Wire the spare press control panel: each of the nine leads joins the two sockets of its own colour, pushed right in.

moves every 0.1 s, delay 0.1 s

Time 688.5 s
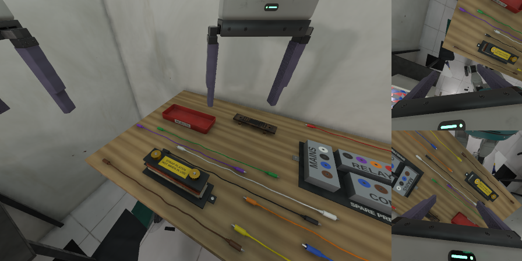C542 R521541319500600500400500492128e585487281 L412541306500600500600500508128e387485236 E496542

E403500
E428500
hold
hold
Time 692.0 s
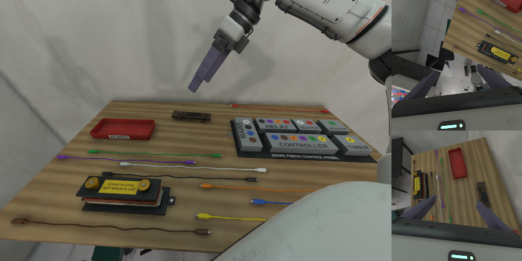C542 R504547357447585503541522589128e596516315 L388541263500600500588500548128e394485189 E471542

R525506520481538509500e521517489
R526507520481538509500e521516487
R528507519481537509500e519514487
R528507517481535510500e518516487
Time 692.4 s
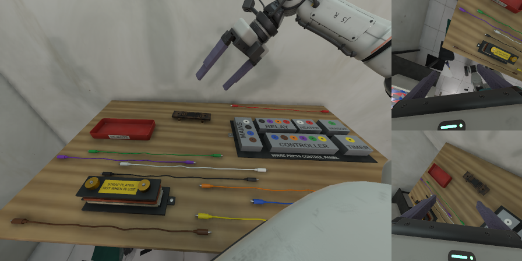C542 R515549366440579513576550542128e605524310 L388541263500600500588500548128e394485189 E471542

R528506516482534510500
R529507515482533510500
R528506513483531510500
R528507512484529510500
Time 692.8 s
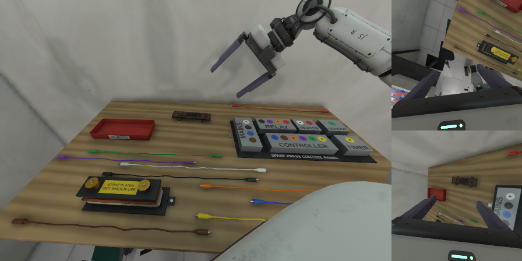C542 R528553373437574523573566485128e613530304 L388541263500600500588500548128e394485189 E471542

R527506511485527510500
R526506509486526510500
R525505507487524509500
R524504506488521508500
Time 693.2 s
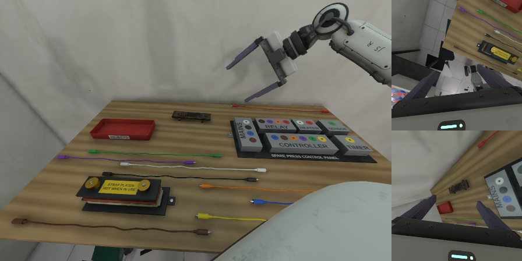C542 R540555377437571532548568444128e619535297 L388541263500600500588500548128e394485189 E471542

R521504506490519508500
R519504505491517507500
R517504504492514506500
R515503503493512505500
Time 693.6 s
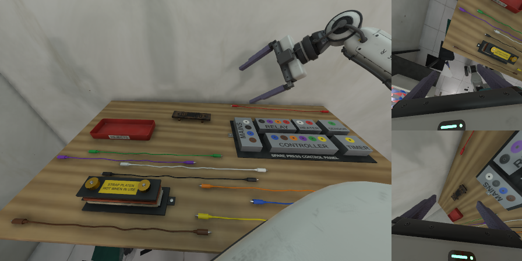C542 R549557380439569539521561424128e622537292 L388541263500600500588500548128e394485189 E471542

R512502502495510504500
R509502501497508503500
R506501501498505503500
R503500501498502502500
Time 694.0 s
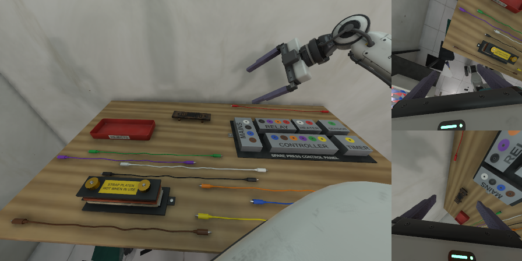C542 R554558381441568543506557418128e624539289 L388541263500600500588500548128e394485189 E471542

R501500500499501500500
hold
hold
R500501502500500500460
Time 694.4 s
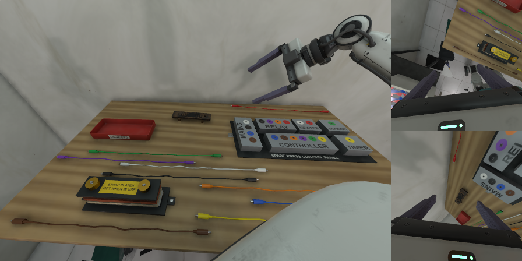C542 R555558381441568543504556417128e624539288 L388541263500600500588500548128e394485189 E471542

R500508510499501501460
R500515518497503503460
R500519524494507506500
R501520528492511508500
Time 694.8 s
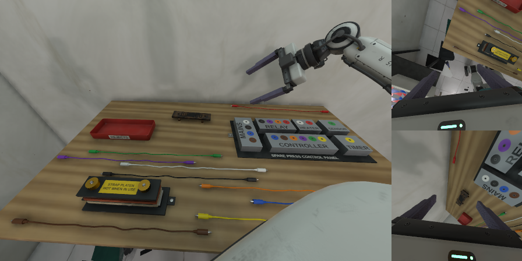C542 R555562386440568542500553415120e623538290 L388541263500600500588500548128e394485189 E471542

R502522529491512509460
R501522529491512510460
R501522529491512510467
R501522529491512510500
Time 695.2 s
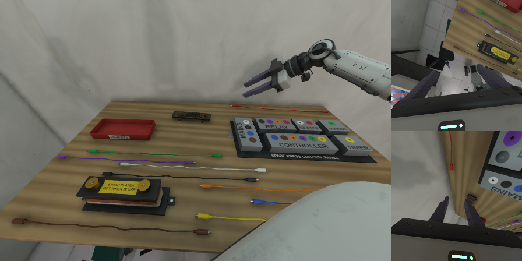C542 R555572399438565543478538410039e619537297 L388541263500600500588500548128e394485189 E471542

R501522529491513509500
R501522529491513509500
R501524528490512509500
R501525527490512510500
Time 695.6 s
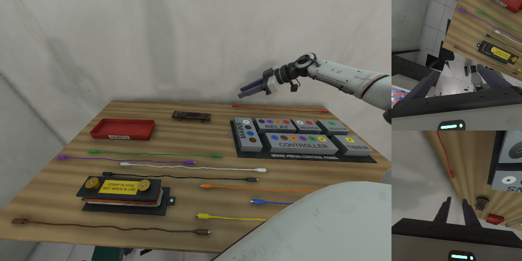C542 R555582412437563546457520412036e612537306 L388541263500600500588500548128e394485189 E471542

R501525526491512509500
R501525525492511508500
R501524521495507505500
R501522517498504502500
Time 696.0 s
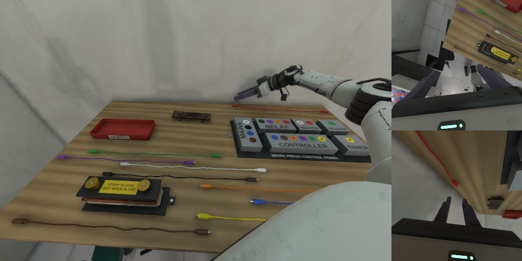C542 R555593423436561547442501419036e601541316 L388541263500600500588500548128e394485189 E471542

R501513509
hold
R501499501
R501500501500500500500
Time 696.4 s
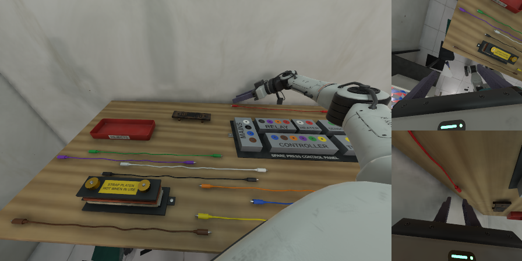C542 R555598426436560548440500420036e594545320 L388541263500600500588500548128e394485189 E471542

R500500500
R500502500
R500511500
R500521501500501500500
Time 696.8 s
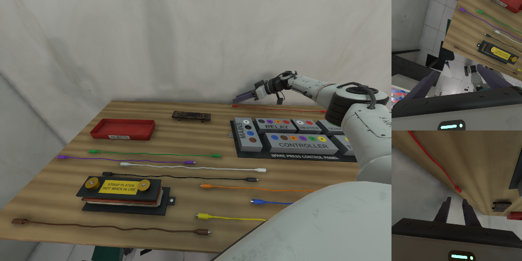C542 R556599426436560548440500420036e593545320 L388541263500600500588500548128e394485189 E471542

R499523501
R500519500
R500510500
R500503500
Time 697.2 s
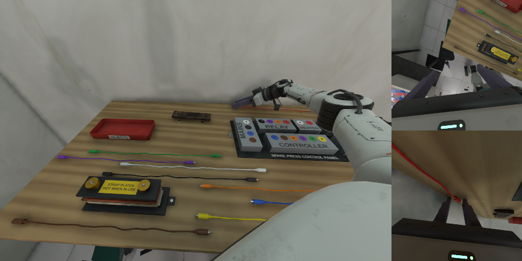C542 R556607426437560549439500421036e591549321 L388541263500600500588500548128e394485189 E471542

hold
R500502500500500500464
hold
hold
hold
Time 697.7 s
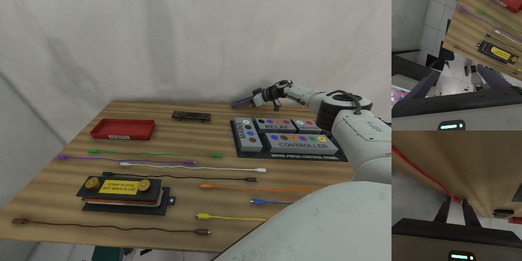C542 R556607427436560549439500421031e590550321 L388541263500600500588500548128e394485189 E471542

hold
hold
hold
hold
R499490500
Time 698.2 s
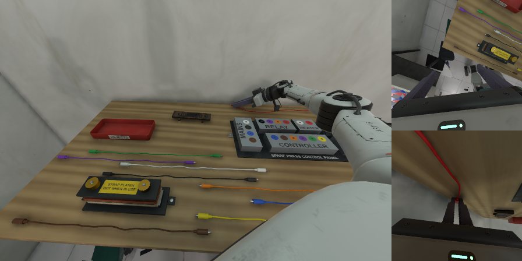C542 R556607427436560549439500421012e591550321 L388541263500600500588500548128e394485189 E471542

R499477499500499499500
R499463497501497496500
R499455495501494493500
R498454494501491489500
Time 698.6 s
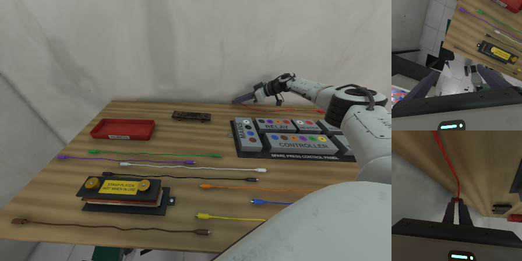C542 R555598426437561548441502420012e594544319 L388541263500600500588500548128e394485189 E471542

R496457494502490486500
R491459495502489486500
R487461496502489486500
R480467498503489485500
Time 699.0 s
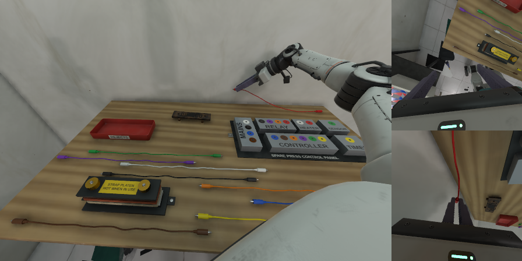C542 R553579423443571541455515412012e592533321 L388541263500600500588500548128e394485189 E471542

R473473499503489485500
R466483500502489486500
R464493500502489485500
R476500491503489485500
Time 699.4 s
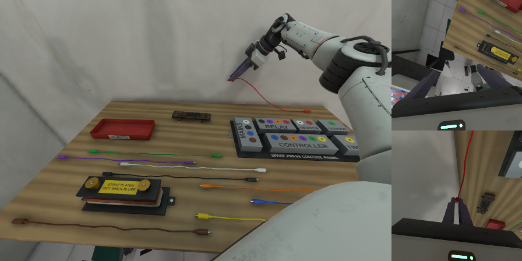C542 R542567423454582535475526407012e579524325 L388541263500600500588500548128e394485189 E471542

R493501481503489486500e515486492
R514500476503489487500
R528501475502489486500
R534501477501489486500
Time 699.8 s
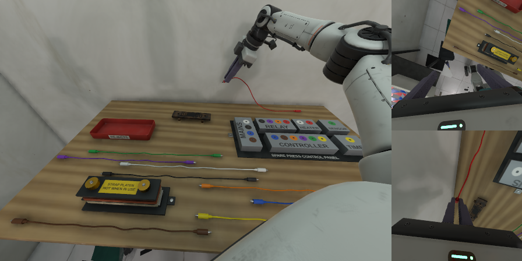C542 R538566416468589533498534406012e582518323 L388541263500600500588500548128e394485189 E471542

R535501478501489485500
R534501479502489485500
R534500480502489485500
R535500480502489485500
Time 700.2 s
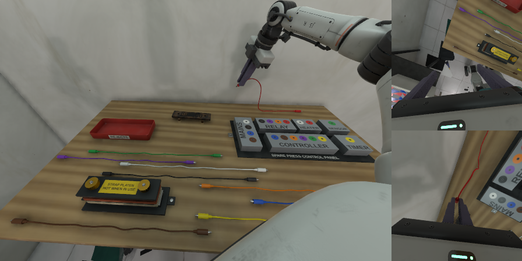C542 R553567406483593532521535409012e594517317 L388541263500600500588500548128e394485189 E471542

R535500479502489486500
R535501479502489486500
R534501480502489485500
R534501481502490485500
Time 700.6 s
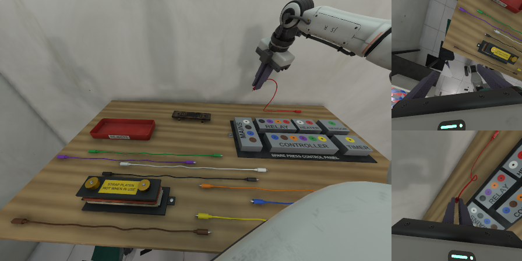C542 R569567397498594534544531416012e605519309 L388541263500600500588500548128e394485189 E471542

R535501481502490485500
R535501480502489485500
R535502481502489485500
R534506481502489486500
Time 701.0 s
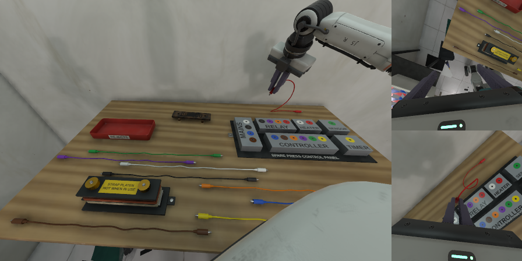C542 R584567388514591539564522426012e614526302 L388541263500600500588500548128e394485189 E471542

R534510482502490486500
R532519484502490485500
R528528486501490486500
R521537491501492489500
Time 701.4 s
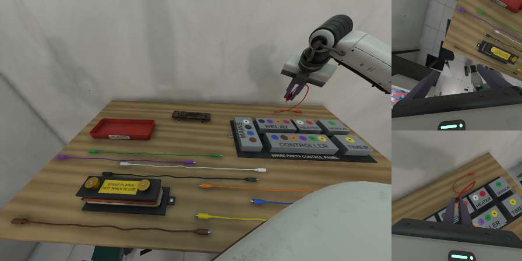C542 R599572381526585546578509438012e622539292 L388541263500600500588500548128e394485189 E471542

R513541496501495493500
R506536498501497496500
R503527499
R501514499
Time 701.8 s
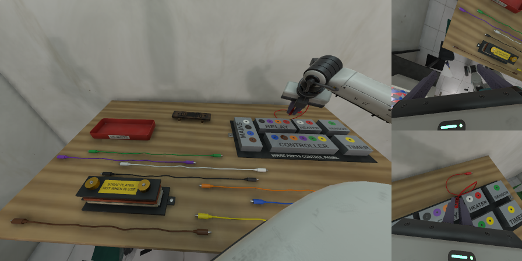C542 R606588378532581550584500446012e626548284 L388541263500600500588500548128e394485189 E471542

hold
hold
hold
hold
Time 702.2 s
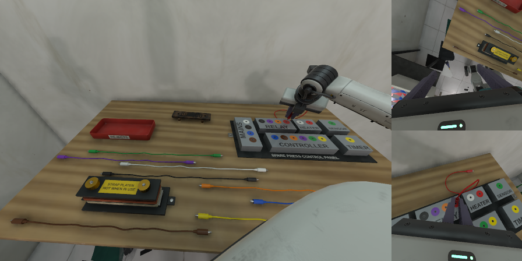C542 R606592378532580550584500446012e626548283 L388541263500600500588500548128e394485189 E471542

hold
hold
hold
R499503500
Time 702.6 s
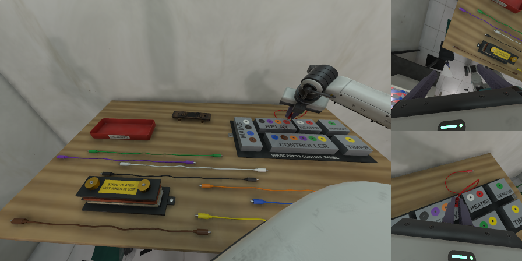C542 R606592378532581550584500446012e626548283 L388541263500600500588500548128e394485189 E471542

R499507499
R499508499
R500508500
R501507500499500500500
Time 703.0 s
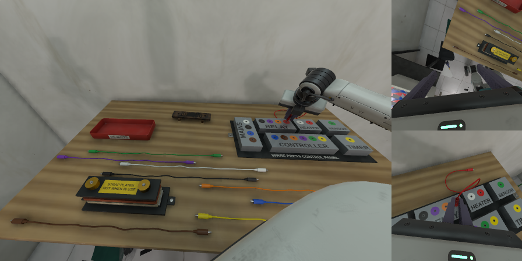C542 R606594378532581550584500446012e626548282 L388541263500600500588500548128e394485189 E471542

R502508499
R502511498498500501500
R503515498497501501500e501494500
R503514499e500494502
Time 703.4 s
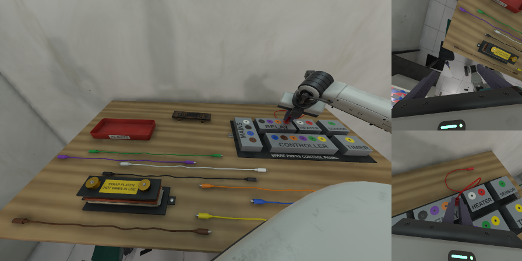C542 R606596378532581550584500446012e627548282 L388541263500600500588500548128e394485189 E471542

R503514498497501500500
R504517498
R505519497496500501500
R505520497495500502500
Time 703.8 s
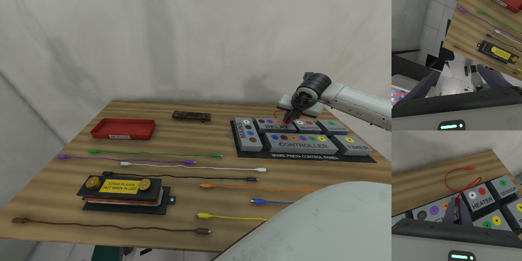C542 R606597378533580550584500446012e627547283 L388541263500600500588500548128e394485190 E471542

hold
hold
R503510499497501501500
R500502500499500500510
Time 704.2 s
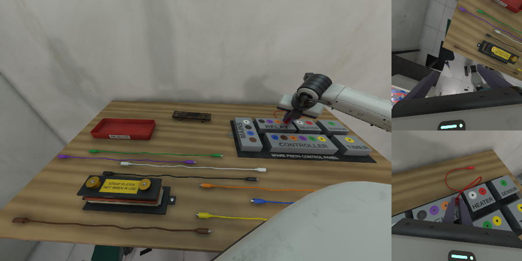C542 R606597378532580550584500446012e627547283 L388541263500600500588500548128e394485190 E471542

R500501501500500500500
hold
R500500501
hold
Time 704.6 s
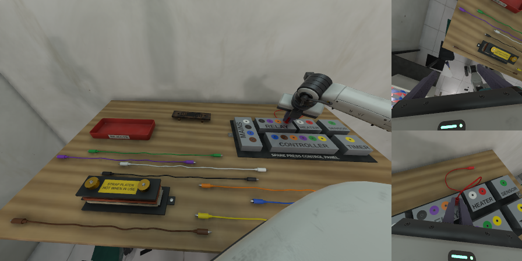C542 R606597378532580550584500446013e627547282 L388541263500600500588500548128e394485189 E471542

R500500500
R499498498
R496490494
R494480490499499500500
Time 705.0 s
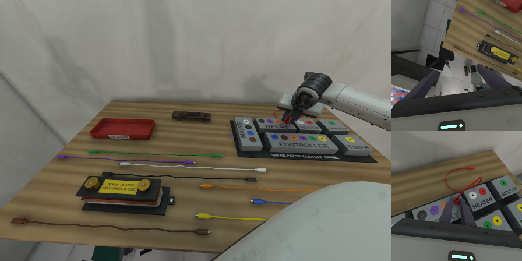C542 R605597377532580550584500446022e627547282 L388541263500600500588500548128e394485189 E471542

R497474491497497498500
R502473495494494496500
R506480501491490494500
R509490506490488492500
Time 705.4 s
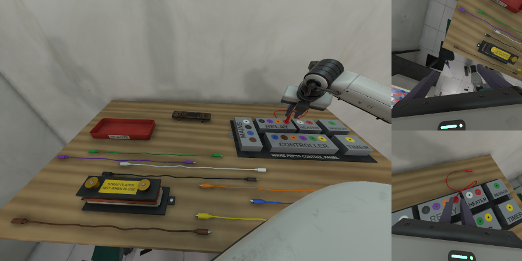C542 R604586374532582548587495451022e627546282 L388541263500600500588500548128e394485189 E471542

R510496509489487492500
R510497509489487492514
R510498509489487491500
R510499509489487491500
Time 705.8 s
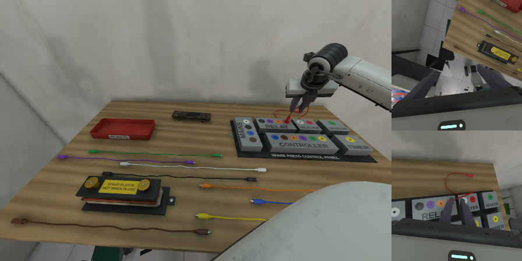C542 R609583377533585541593478471022e625542287 L388541263500600500588500548128e394485189 E471542

R510500509489487492500
R510501509489487492500
R510501509489487492500
R510501509489487492500
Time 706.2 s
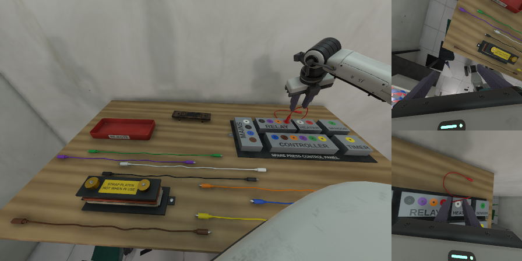C542 R613583381537587533593463495036e621538293 L388541263500600500588500548128e394485189 E471542

R510501509490487491500
R510502510490487491500
R510502510489487492500e489489512
R509501509489487492500
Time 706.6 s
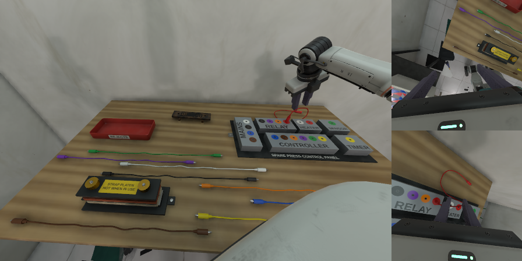C542 R617584385542587526586453520036e617534299 L388541263500600500588500548128e394485189 E471542

R509500509490487492500
R509502509489487491500
R509502510489487491500
R509501510489487492500
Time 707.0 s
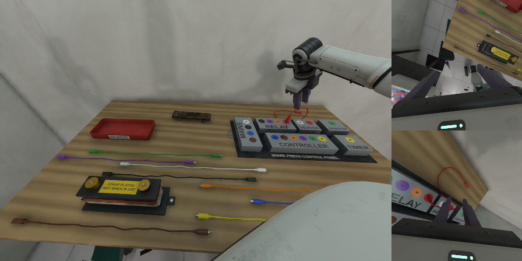C542 R622585390549585520573448545036e612530305 L388541263500600500588500548128e394485189 E471542

R510501509489487492500
R509502509490487492500
R509503509490487492500
R510502509489487492500
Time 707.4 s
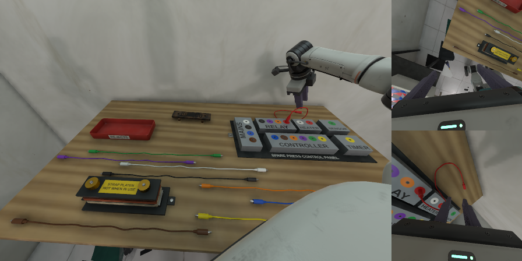C542 R626585394555582516555450566036e607529310 L388541263500600500588500548128e394485189 E471542

R510502509489487492500
R509502509489487491500
R509503509489487491500
R509504510489487492500
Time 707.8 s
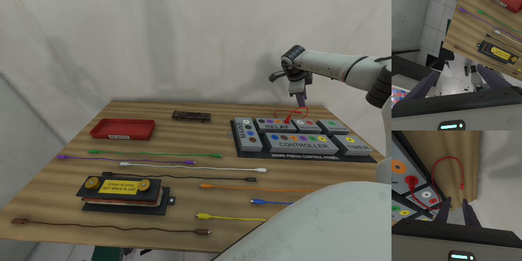C542 R630586398563577514534457584036e601528315 L388541263500600500588500548128e394485189 E471542

R509504509489487492500
R509504509489487492500
R509504509490487492500
R509505508490487492500
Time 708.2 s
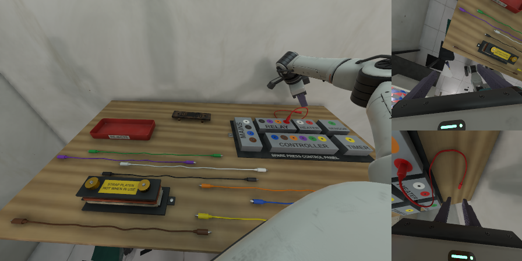C542 R634588402569571514511470595036e596530318 L388541263500600500588500548128e394485189 E471542

R508506508489486492500e497509503
R508506509489487492500e496511502
R509508509489487492500
R509511509490488492500
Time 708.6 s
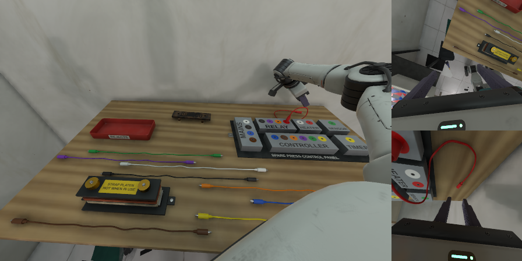C542 R638591406574565518489486598036e594533320 L388541263500600500588500548128e394485189 E471542

R510515510493491494500
R510517509496495497500
R505512506498497499500
hold
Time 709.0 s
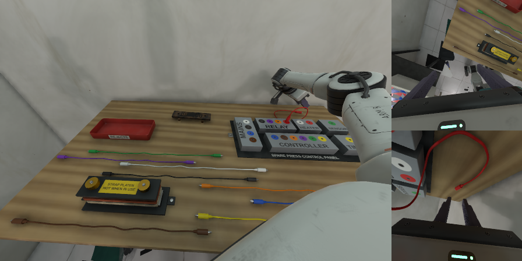C542 R642597410577560521474499597036e589538323 L388541263500600500588500548128e394485189 E471542

hold
hold
R500511499500501500500
R500522499500502500500
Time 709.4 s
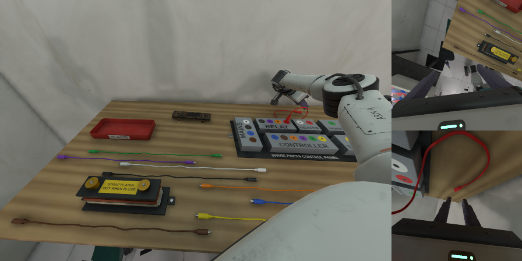C542 R642598410577560522473500596036e589539323 L388541263500600500588500548128e394485189 E471542

R500523500
R500518500
R500510499
R500503500
